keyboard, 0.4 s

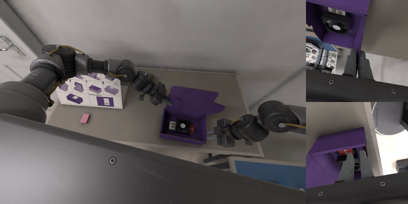R 280 627 173, -30 95 13, -21 6 -98, 14. L 92 594 345, 73 67 -16, 20 1 98, 6. Base. Camera 1551, 0 86 50, 100 0 0

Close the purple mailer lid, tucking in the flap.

R> d77 r9 w36 i2 j3 x3 L> x1
